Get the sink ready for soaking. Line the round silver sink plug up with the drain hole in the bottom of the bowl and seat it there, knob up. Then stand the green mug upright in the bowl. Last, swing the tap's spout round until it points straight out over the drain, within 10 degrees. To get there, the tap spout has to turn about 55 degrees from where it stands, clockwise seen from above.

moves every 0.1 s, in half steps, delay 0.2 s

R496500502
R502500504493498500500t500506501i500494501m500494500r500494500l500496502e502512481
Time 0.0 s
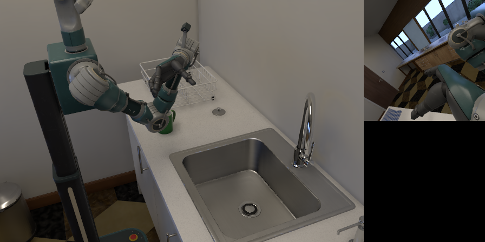C533 R488618488527529408404498471096t515488623i521606624m504606625r487607622l472604602e463680543

R510504507481496498500t500511501i500489501m500488500r500488500l500491504e503530452
R518508509472494497500t500511501i500488501m500488500r500488500e505546419
R523510510465492496500t500512500i500488500m500488500r500488500e509548394
R524510511462492497500t500512500i500489500m500488500r500488500l501495503e511542386
R523512512461492496500t500512500i500489500m500488500r500488500l501490503e495534409
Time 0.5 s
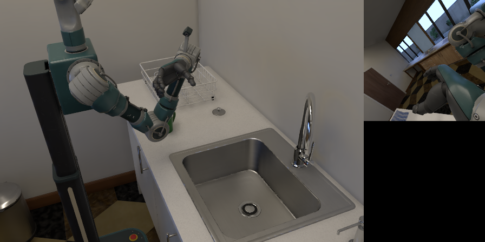C533 R491619489530515406405495469080t515499624i521593626m504594625r488594622l472596606e463685534

R523510512461490496500t500512500i500489500m500488500r500488500l500485502e479530437
R524510515462490497500t500511500i500489500m500489500r500490500l500485501
R525510514462492497500t500504500i500498500m500499500r500495500l500493500
R524510511462492497500t501517497i500491498m500496499r500497500l500496500
R526510509460490497500t500501500i500498500m500498500
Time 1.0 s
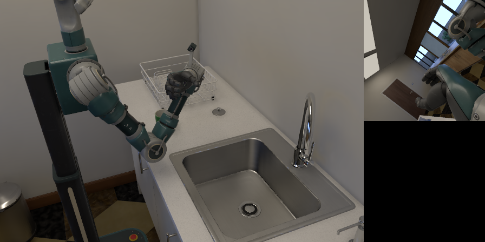C533 R498620492537482409407486465043t515517624i521575626m504576625r488576622l472578609e460694513

R523510510461490496500t500506499i500494499m500496499
R524510511461490496500t499495501i500502500m500499500
R524510511462492497500i500502500e483506452
R524510511461492498500e480506460
R522510511461492498500t500498500
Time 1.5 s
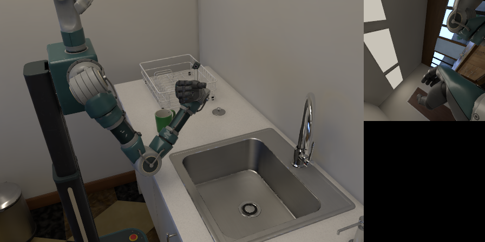C533 R506622495543451424410476465035t515523624i521571625m504573625r488574622l472576609e456698497

R523508510461490498500
R524508508462490497500
R524510511461490498500
R523510512461490498500
R523508512461490498500
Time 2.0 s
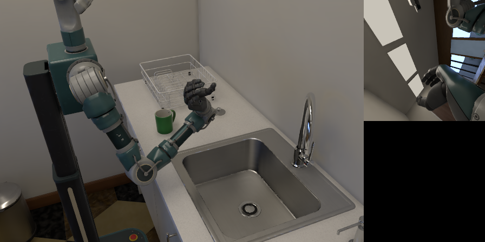C533 R514624498548427451412464469039t515520624i521573625m504574625r488574622l472576609e453697481

R523508510461492498500
R523508510461492498500
R523508512461492498500e514468441
R523508512461490498500e515466444
R523508512460490500500e514466448
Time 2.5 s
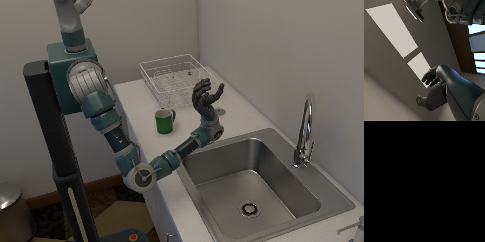C533 R521626502550415483414455476039t515520624i521573625m504574625r488574622l472576609e455691467

R522508514460492500500e512466454
R521508516460492500500
R520508517462492501500
R520508517462492501500
R518510519460492503500
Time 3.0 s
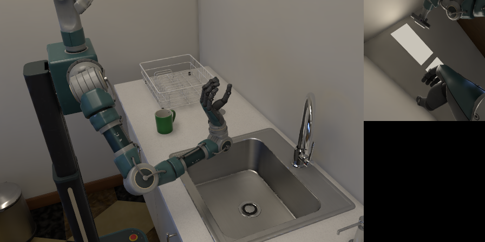C533 R528628507550415516416447487039t515520624i521573625m504574625r488574622l472576609e458682455

R517510520460492503500
R516512525461492506500
R513514530461494506500
R507520538461496508500
R499528549463500512500
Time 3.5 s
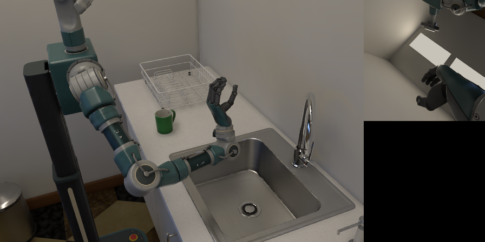C533 R533632514552428547419442501039t515520624i521573625m504574625r488574622l472576609e461673447

R489536562464504518500
R479542572466506519500
R474546578467508520500e488486479
R473550582467508520500
R475550586464506521500
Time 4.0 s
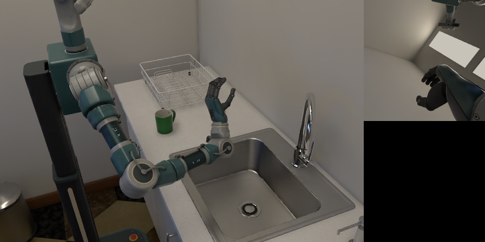C533 R532641528561451562427434520039t515520624i521573625m504574625r488574622l472576609e459669442

R476552589463506520500
R477552590464506518500
R475554594464504515500
R478554596462504517500
R481554598464504518500
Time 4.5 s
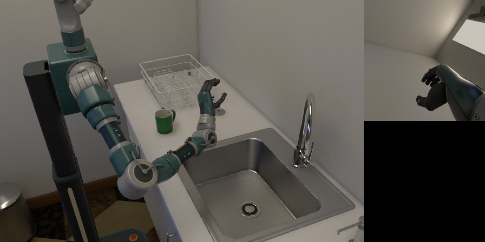C533 R528657553572486568442433547039t515520624i521573625m504574625r488574622l472576609e459670442

R486556599466506519500
R487558600466506519500
R491556598464508521500
R494554595464508521500
R497552588466506522500
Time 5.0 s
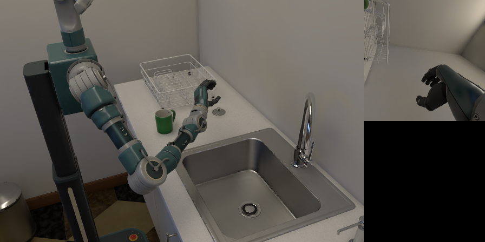C533 R526673577575519563457443570039t515520624i521573625m504574625r488574622l472576609e465677455

R499548579466504522500
R502544571466502522500
R502542564468502523500e551480565
R503540560468502523500
R501540558468500523500
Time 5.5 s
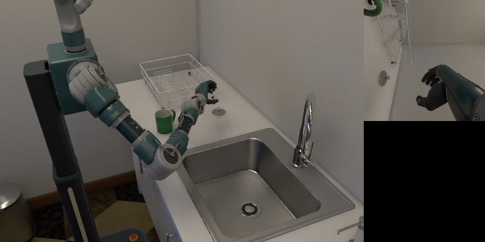C533 R527687596571551549470458586039t515520624i521573625m504574625r488574622l472576609e478677473

R505536556468498523500
R507538555468498523500
R506536552468498523500
R505538551466496522500
R507534548469494522500
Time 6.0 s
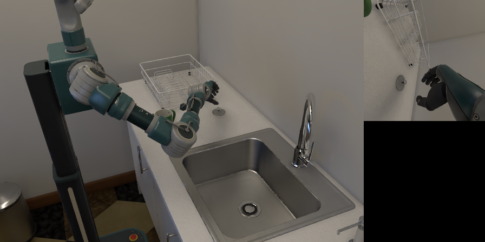C533 R528697609558574534475477594039t515520624i521573625m504574625r488574622l472576609e488669487

R506532545470494520500
R504526538475496516500
R502518531480496513500
R500512517487498508500
hold
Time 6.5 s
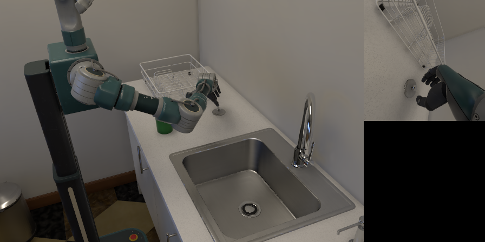C533 R530707620542590513473498596039t515520624i521573625m504574625r488574622l472576609e495658512

R497500500500500500500
hold
R497500500
R501512506
R505528514r500499500l500499500
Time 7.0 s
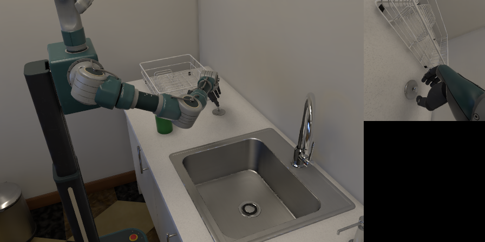C533 R530708620540591512473500596039t515520624i521573625m504574625r488574622l472576609e495657514

R508538519t500501500r500498500l500498500
R511540516t501507499i500497500m500499500r500498500
R511536508t500502500i500498500m500498500
R509530504t500505500i500498500m500499500
R505518504t501511498i500494499m500496499
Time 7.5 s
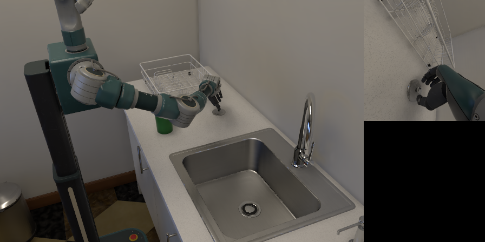C533 R533717624540591512473500596033t515524624i521571625m504573625r488572622l472574609e492660520

R502508501t500501500i500499500m500499500
Rt500495501i500502501
Rt499495502i500502501m500501501r500499500l500499500
Rt500502501i500496501m500496501r500495500l500495500
Rt500505500i500494500r500495500l500495500
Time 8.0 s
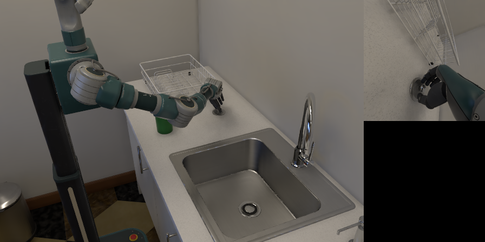C533 R534719624540591512473500596032t515524624i521571626m504571625r488572622l472574609e491661521

Rt500506500i500493500m500495500r500495500l500495500
Rt500505500i500493500m500494500r500495500l500495500
Rt500504500i500493500m500494500r500495500l500495500
Rt500505500i500497500m500494500r500495500l500495500
Rt500500499i500499499m500494500r500495500l500495500
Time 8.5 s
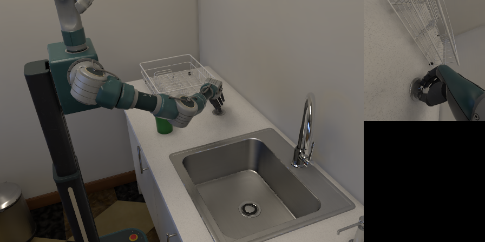C533 R534719624540591512473500596018t515531625i521563626m504564626r488565622l472567609e491661521

Rt500503499i500495499m500499500r500493500l500494500
Rt501512496i499490497m500498498r500493500l501493500
Rt501519495i499488497m500497498
hold
Rt502517495m500496498l500499500
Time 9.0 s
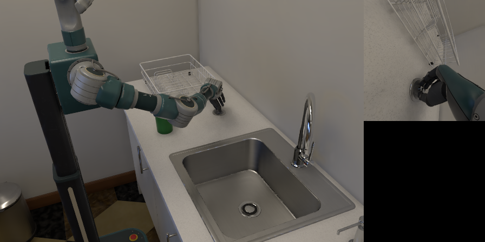C533 R534719624540591512473500596014t515532624i521560626m504560625r488554622l473557609e491661521

Ri499488496
hold
Rt503517494m501495498
Ri500487495
hold
R493498502t503518494
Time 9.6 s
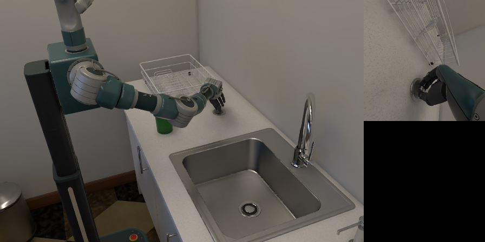C533 R534719624540591512473500596013t514533624i521561626m504561625r488554622l473556609e491661521

R493496502
Rt503519494
R497498500t503519493i498487495
Rm500494497
R497492498t504520493i498486495
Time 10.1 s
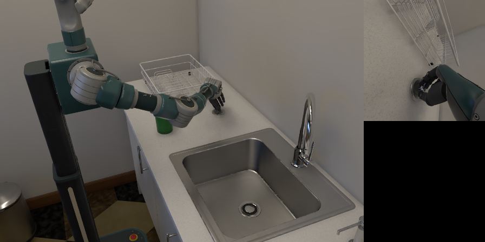C533 R534719624540591512473500596013t515533624i522560626m504561625r488554622l473556609e491661521

R499464492
R504440475500504500500i499485495
R510442440500512500500t503521493
R515460406500518500500
R520472390502520501500e517492393
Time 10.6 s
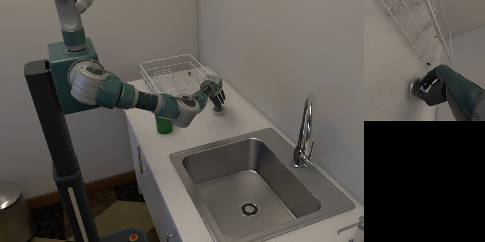C533 R534713622541591511473500596012t515533624i521561626m504560625r488554622l473556609e493659517

R521478388502520501500e509490394
R521482388500520500500
R520484390499522502500
R518488389499522502500
R518492389500524500500
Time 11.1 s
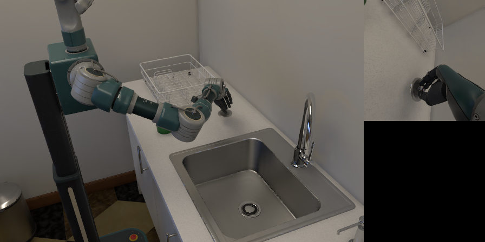C533 R540705592542590505492498600012t515534624i522561626m504560625r488554622l473556609e495657486

R520496390500524500500
R520502390499526502500
R520510390497526500500
R517522390497528500500
R516534395497530500500
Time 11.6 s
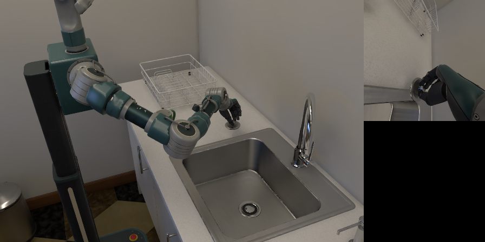C533 R545704563541591496514498599012t515534624i522561626m504560625r488554622l473556609e488655464

R514544398498532499500
R513554402498532499500e466502452
R511562406497532500500i498484494
R511568408497532500500
R509570412498534499500
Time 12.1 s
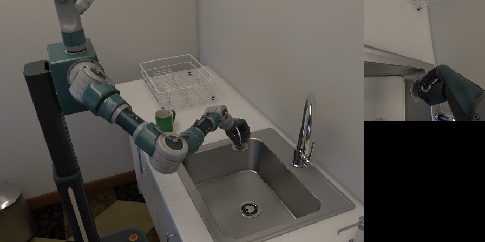C533 R549713538539591485538499593012t515534624i522561626m504560625r488554622l473556609e481656452

R507572413498534499500
R507574418498534499500
R507574420498532499500
R505570429498530499500
R503556445498524499500
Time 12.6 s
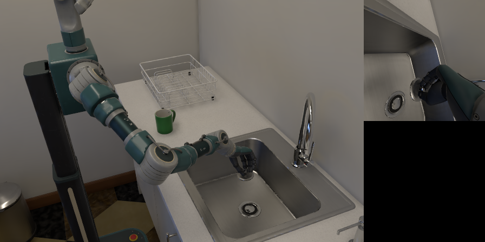C533 R552734512532591473566500575012t515534624i521561626m504560625r488554622l473556609e471662446

R500538463498516499500
R499518482498508499500
hold
R499498502
hold
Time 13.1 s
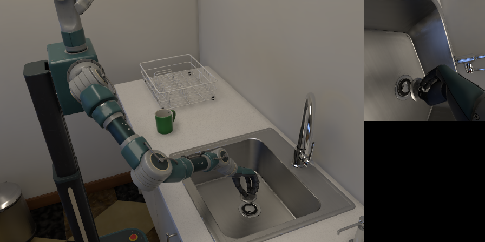C533 R553745501527591468577500564012t515534624i521561626m504560625r488554622l473556609e468666446

R499502502
R505522504
R509544504
R509556504
R505554504
R502546501501500498500
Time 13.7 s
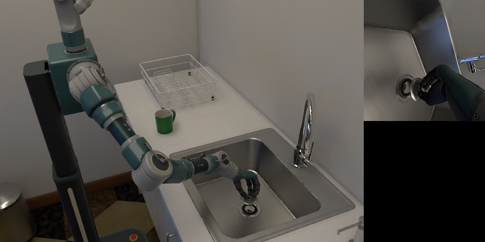C533 R555751502527591467576500564012t515534624i521561626m504560625r488554622l473556609e469670451

R497536500
R497526500
R497518500
R499510502t502520493m501495499
hold
